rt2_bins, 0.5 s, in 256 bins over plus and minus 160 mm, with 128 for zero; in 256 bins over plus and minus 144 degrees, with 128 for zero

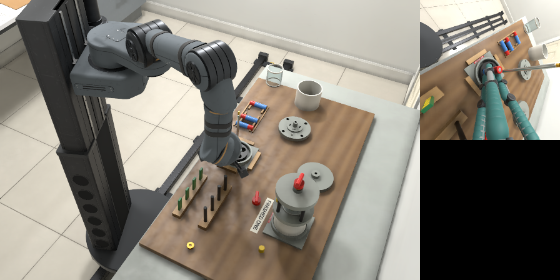R 419 -87 84, 6 70 -71, 6 71 70, 22. Base. Camera 482 -1013 1070, -9 69 -72, 99 13 0

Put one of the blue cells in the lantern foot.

0 128 128 122 128 128 128 216 128 128 128
